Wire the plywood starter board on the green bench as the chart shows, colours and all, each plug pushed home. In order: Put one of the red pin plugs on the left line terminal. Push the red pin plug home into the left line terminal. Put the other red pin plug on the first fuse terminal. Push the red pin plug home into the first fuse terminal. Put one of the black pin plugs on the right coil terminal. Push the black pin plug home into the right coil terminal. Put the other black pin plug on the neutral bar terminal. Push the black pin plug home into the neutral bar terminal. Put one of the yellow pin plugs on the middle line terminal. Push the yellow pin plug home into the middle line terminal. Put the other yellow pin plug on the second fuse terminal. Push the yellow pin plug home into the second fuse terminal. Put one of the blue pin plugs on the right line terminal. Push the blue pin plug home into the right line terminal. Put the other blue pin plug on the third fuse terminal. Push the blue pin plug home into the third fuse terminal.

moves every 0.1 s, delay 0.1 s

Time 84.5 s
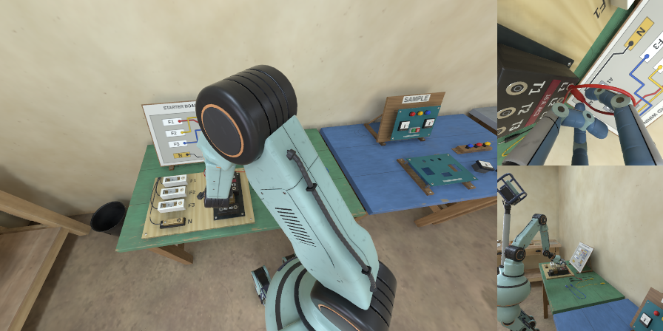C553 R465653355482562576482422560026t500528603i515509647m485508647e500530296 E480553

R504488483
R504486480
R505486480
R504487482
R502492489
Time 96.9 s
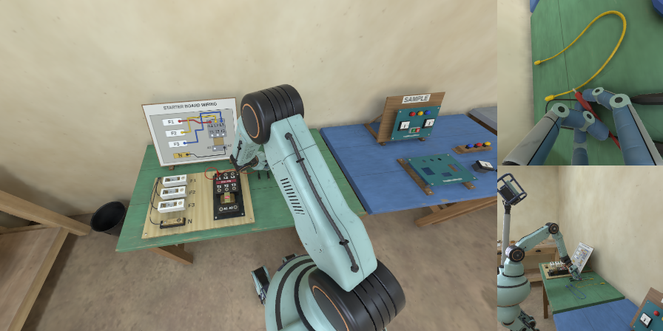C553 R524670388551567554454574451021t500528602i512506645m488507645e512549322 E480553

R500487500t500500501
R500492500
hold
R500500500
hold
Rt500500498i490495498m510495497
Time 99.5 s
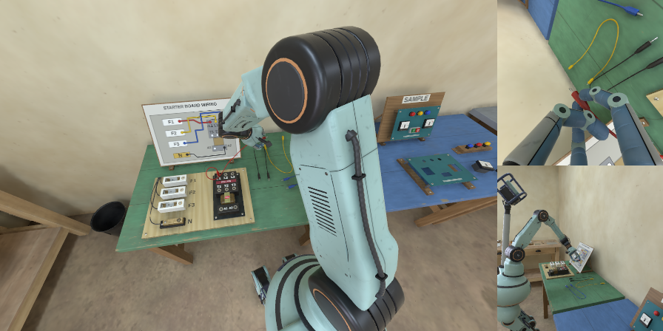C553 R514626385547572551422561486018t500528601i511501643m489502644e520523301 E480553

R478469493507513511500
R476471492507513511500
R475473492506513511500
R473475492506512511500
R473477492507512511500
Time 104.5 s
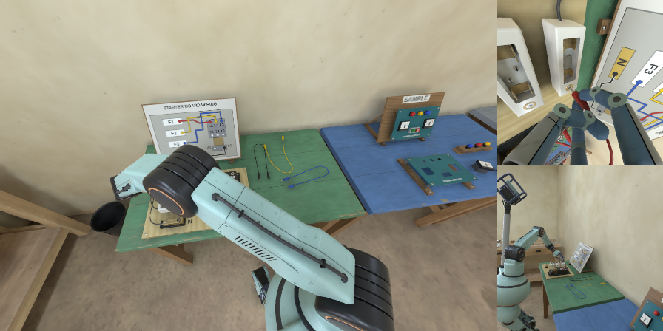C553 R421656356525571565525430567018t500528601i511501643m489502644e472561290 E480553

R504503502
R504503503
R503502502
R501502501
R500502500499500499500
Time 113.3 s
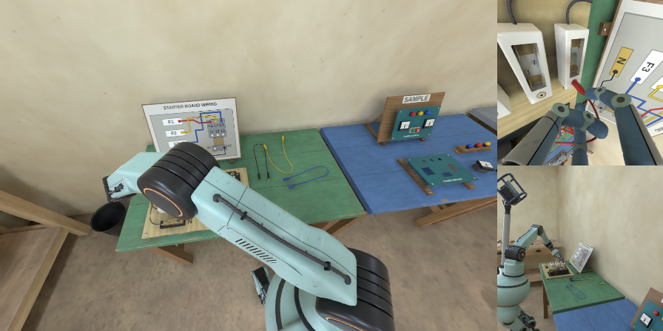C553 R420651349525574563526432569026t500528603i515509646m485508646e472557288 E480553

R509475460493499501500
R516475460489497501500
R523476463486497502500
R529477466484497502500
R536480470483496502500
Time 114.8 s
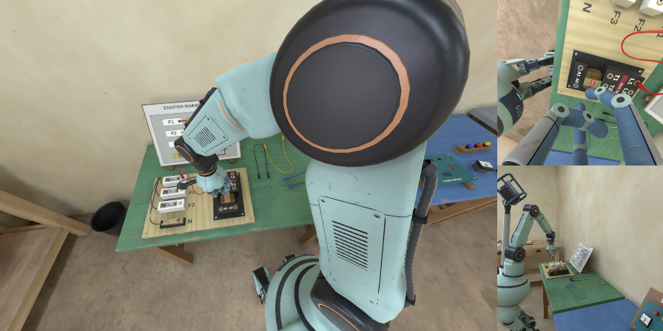C553 R476633321508600496512503599026t500528603i515509646m485508646e521513282 E480553

R540513523486496501500
R540515527486496501500
R538517531486496501500
R536519533486496501500
R532521535487496501500
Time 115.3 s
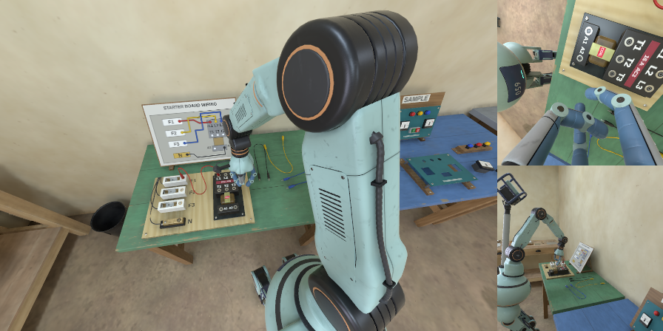C553 R497641334506595470505530595026t500528603i515509646m485508646e524519297 E480553

R529523537487496502500
R525524539487496502500
R520525541487497501500
R515525540488497501500
R510524538489497501500
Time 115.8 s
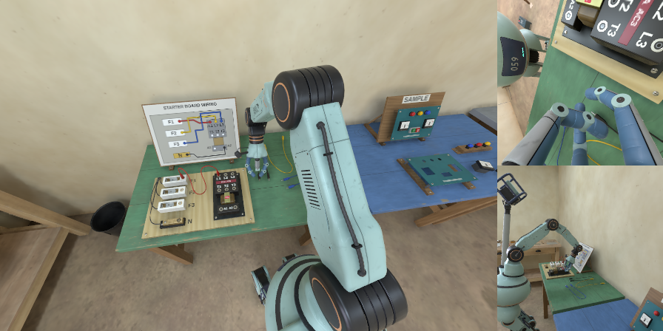C553 R511653355506584446498554584026t500528603i515509646m485508646e526541323 E480553

R506523535490497501500
R503521531492497501500
R501518527494498501500
R499515523
R498512518499500500500
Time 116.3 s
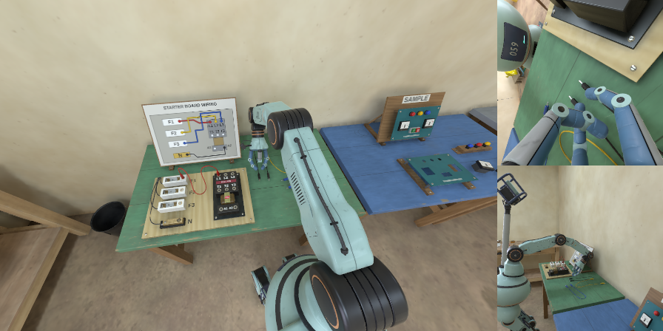C553 R513664372506574433493567574026t500528603i515509646m485508646e527573339 E480553

R498507510
hold
hold
hold
R500504487
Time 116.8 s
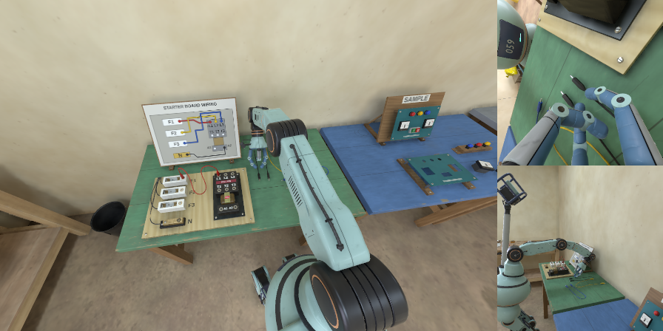C553 R513666376506574433493567574026t500528603i515509646m485508646e527583341 E480553

R500509474
R500511475
R500511485
R500507494
hold
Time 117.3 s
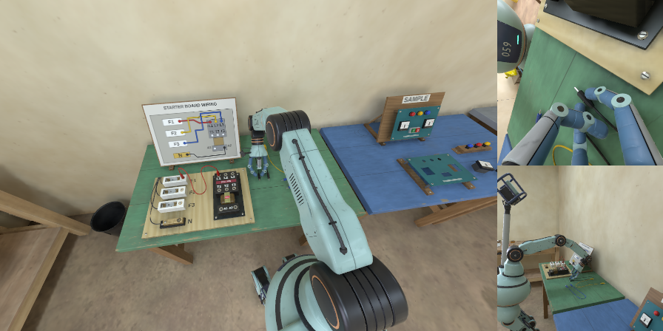C553 R513671366506574433493567574026t500528603i515509646m485508646e527575339 E480553

R500500500
hold
Rt500500499
R500502500
R500503499t500501500
R500503499t500500501
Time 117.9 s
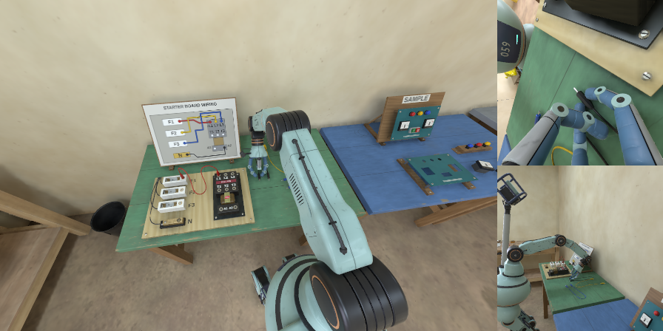C553 R513672366506574433493567574026t500528602i515509646m485508646e526575339 E480553

R500502500
R500502500
Ri500501501m501502501
Rt500500499i500502501m501503501
Ri499503501m502505501
Ri496500500m505501500
Ri493497497m508498497
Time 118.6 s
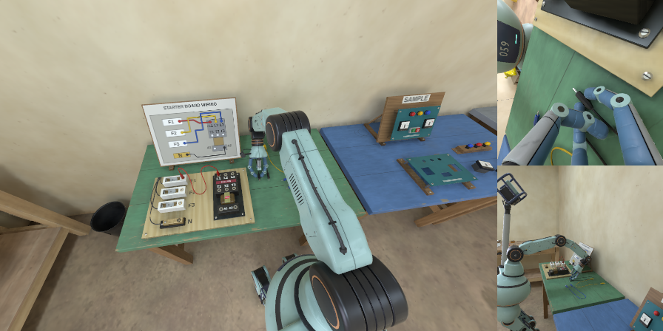C553 R513672366506574433493567574025t500528602i515508646m485507646e526575339 E480553

Rt500500501m506498497
Ri496499498m504499498
Ri496501498m503501499
Rt500500499
hold
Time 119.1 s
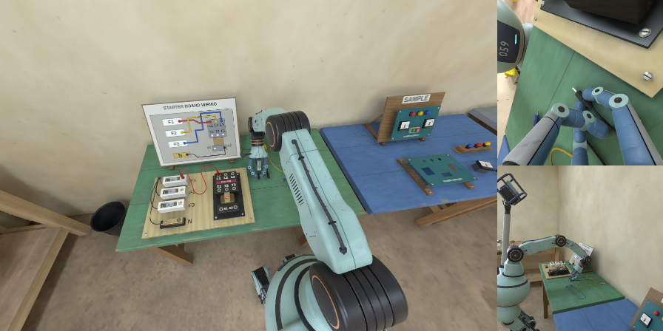C553 R513673366506574433493567574021t500528603i512506645m488506645e526576339 E480553

hold
hold
hold
R500498500t500500499
R500496500
R500493500t500499500
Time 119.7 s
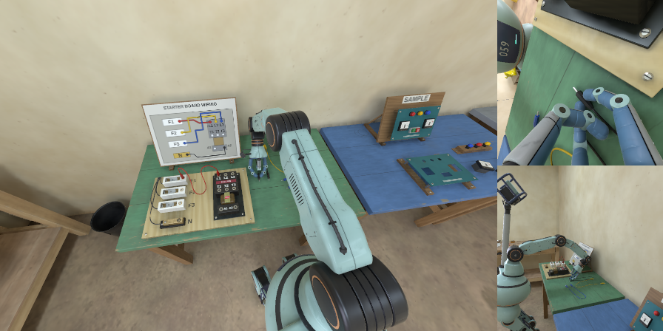C553 R513672366506574433493567574022t500528601i512507645m488507646e526575339 E480553

R500490500t500500501
R500488500t500500502
R500487500
R500492500
hold
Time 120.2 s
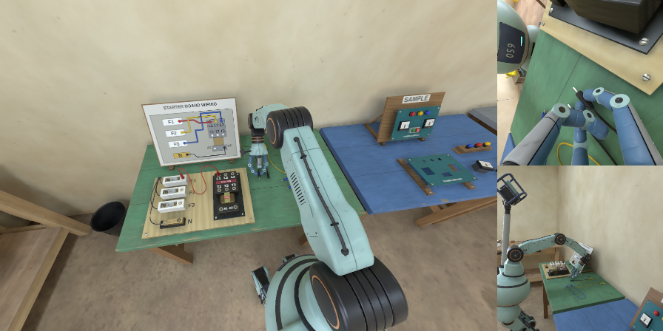C553 R513667366506574433493567574022t500528602i512507645m488507646e527571338 E480553

R500500500
hold
Rt500500498i490494497m510494497
Ri485491490m515491490
Rt500500499
Rt500500501i486496491m514496491
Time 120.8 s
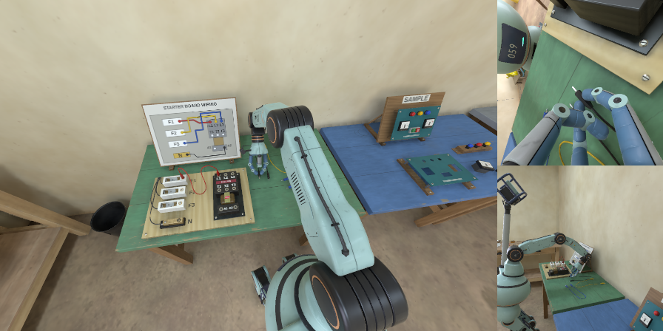C553 R513666366506574433493567574018t500528601i511502644m489502645e527571338 E480553

Ri487500494m513500494
Ri487501494m512502495
hold
hold
hold
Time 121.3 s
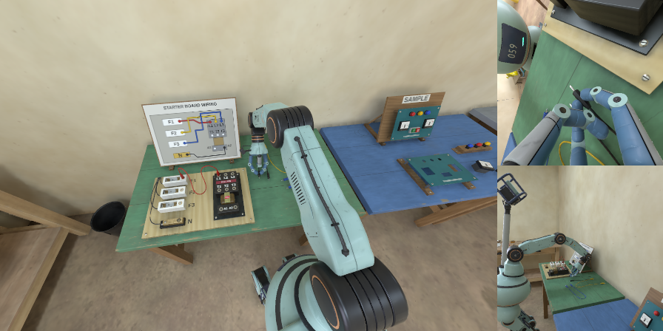C553 R513666366506574433493567574018t500528602i511503644m490501643e527571338 E480553

hold
R500494491504502498500
R500488481509504496500
R499485476512505495500
R498486475514506494500
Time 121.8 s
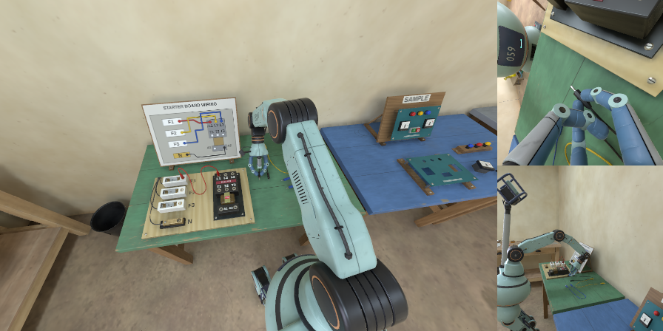C553 R513664362507578438497562578017t500529602i511504644m490502643e526561334 E480553

R496487475515506493500
R493486473516506493500
R492486473515506493500
R491486473515507494500
R490487473515507494500
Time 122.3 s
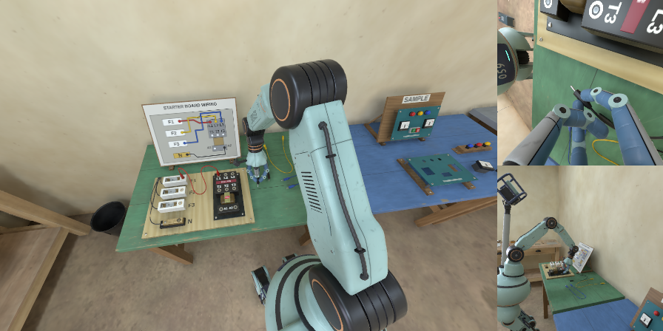C553 R510656347512592464514534593017t500528602i511504644m490502643e524531314 E480553

R489488472515506493500
R488489473514506493500
R488490475513506494500
R488491477513505494500
R489492478512505495500
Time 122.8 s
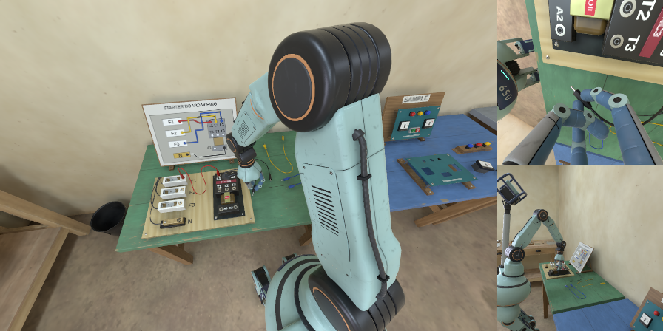C553 R505651334520597486527508596017t500529602i511504644m490502643e522521299 E480553

R489493480511505495500
R489494482511505495500
R489494483511505495500
R489495483511506495500
R488495484512506495500
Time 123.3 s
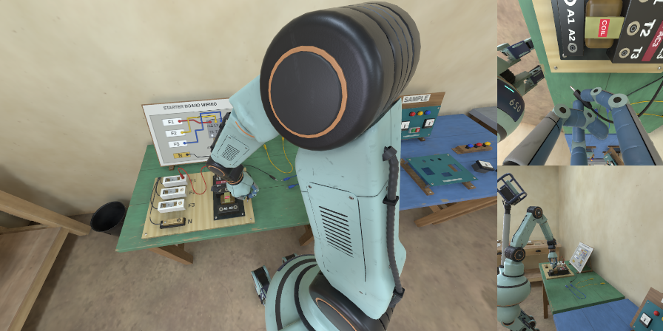C553 R499647323530595508535481592017t500528602i511504644m490502643e518515287 E480553

R488496484512505494500
R488497485513506494500
R487498486514507494500
R487499489515506493500
R488500491515506493500
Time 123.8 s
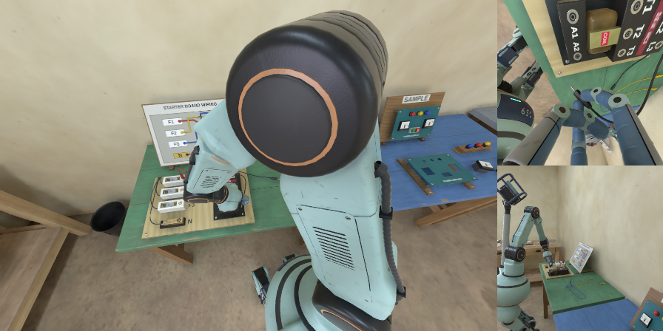C553 R493645317541588525541458581017t500529602i511504644m490502643e511517282 E480553

R488502494515507494500
R489503497516507493500
R490505501516506493500
R492507505515506494500
R494508510512505495500
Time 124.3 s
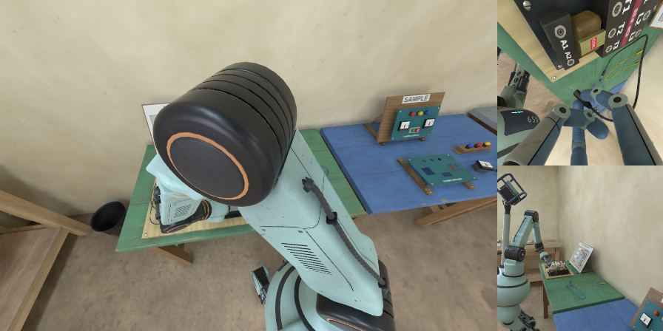C553 R487646315556569545542429556017t500528602i511504644m490502643e492528280 E480553

R496508512509504495500
R498506508505502497500
hold
R500500500
hold
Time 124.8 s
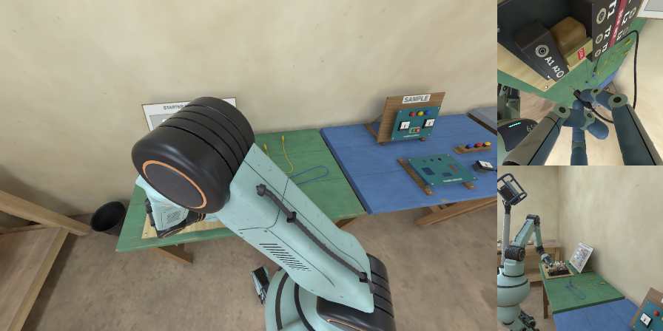C553 R485648319562561549541421546017t500529602i511504644m490502643e487533281 E480553

R499501500501500500500
R494508499502500498500
R490516497503500496500
R494517498503500496500
R501515500503500497500
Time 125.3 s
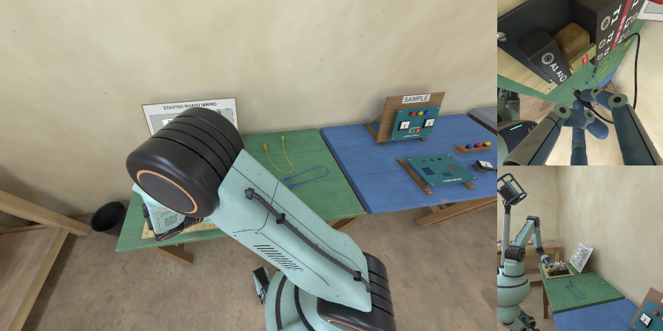C553 R483651319564557551538419544017t500528602i511504644m490502643e482538281 E480553

R504508501
hold
hold
hold
hold
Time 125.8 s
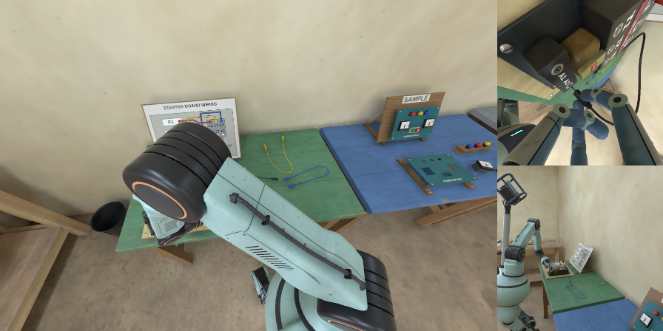C553 R484655319566554553536416541017t500529602i511504644m490502643e479542282 E480553

hold
hold
R502502500500500499500
R504503500
R504503501
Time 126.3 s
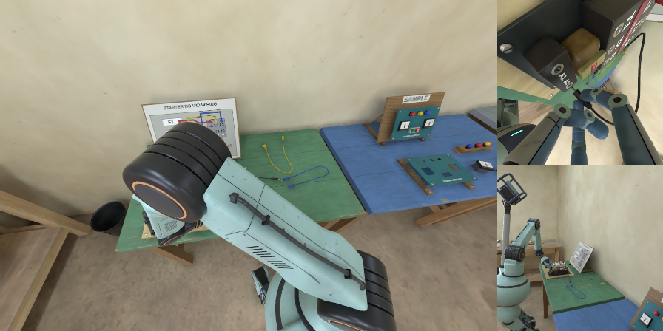C553 R484656319566554553535416542017t500528602i511504644m490502643e479543282 E480553

R503502501
R502502500
hold
R499501499
R498501500
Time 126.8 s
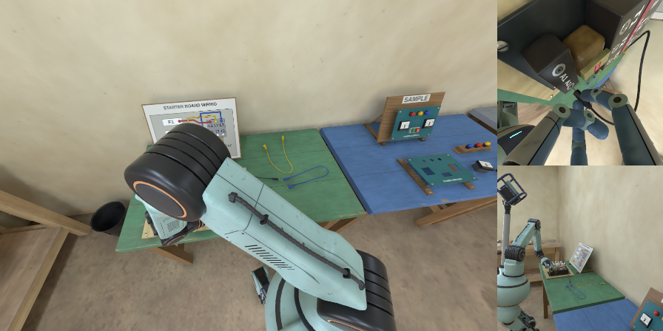C553 R485657319566554553535416541017t500529602i511504644m490502643e479543282 E480553

R498501500
R500501500
hold
hold
hold
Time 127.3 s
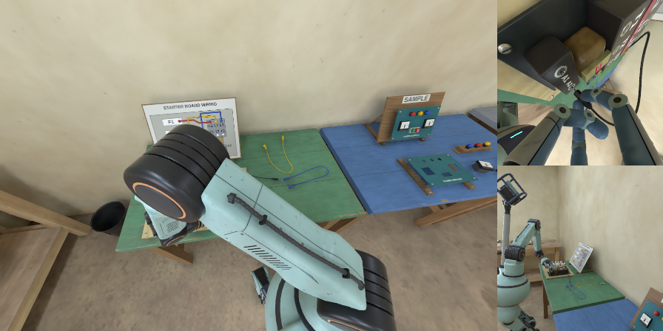C553 R485657319566554553535416541017t500528602i511504644m490502644e478544282 E480553

hold
R500502501499500501500
R500504501498500501500
R501506500
R500506500
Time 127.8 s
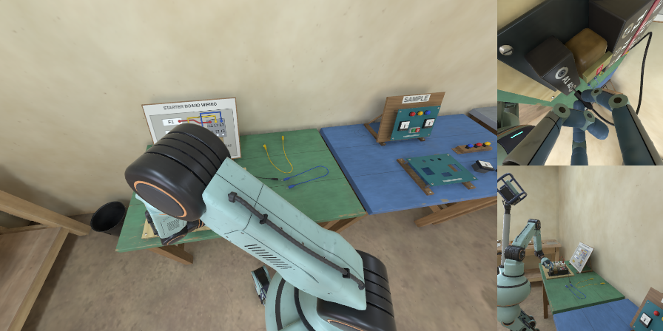C553 R485658319566555552536417543018t500529602i510505644m490504644e478544283 E480553

R500505500
R500504500
hold
hold
hold
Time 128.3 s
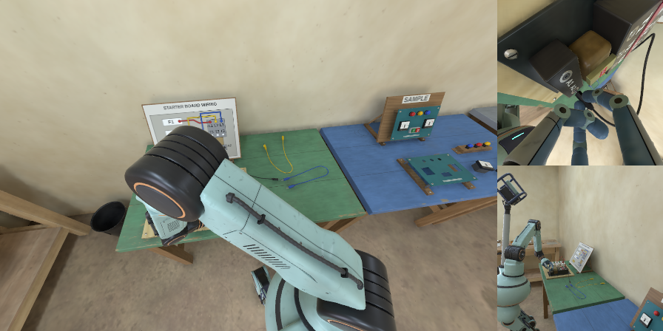C553 R485659319566555552536417543018t500528602i510506644m490505644e478545283 E480553

Rt500499498i507504499m493504499
hold
Rt500500499i507504499m493504499
Ri507504500m493504500
Rt500500501i502501502m498501502
Rt500500502i498499503m501500503
